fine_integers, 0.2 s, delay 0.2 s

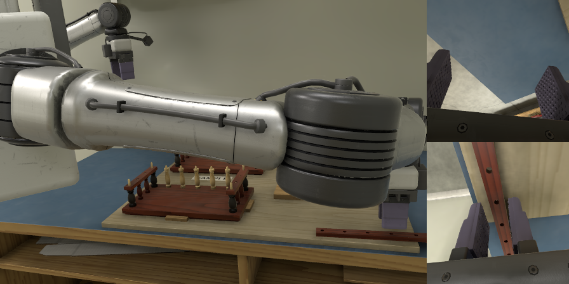R 558 -373 53, 0 0 -100, 68 74 0, 25. L 321 404 293, 0 0 -100, 0 -100 0, 94. Base. Camera 24 -777 379, 43 86 -26, 88 -46 -8
55796,-37278,5262,11381,29254,8,2480,32149,40357,29250,-31414,-4,8,9400,0,0,0

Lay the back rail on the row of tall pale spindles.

55764,-37259,4446,11386,29247,18,2480,32126,40372,29254,-31414,-3,13,9400,6,4,-6
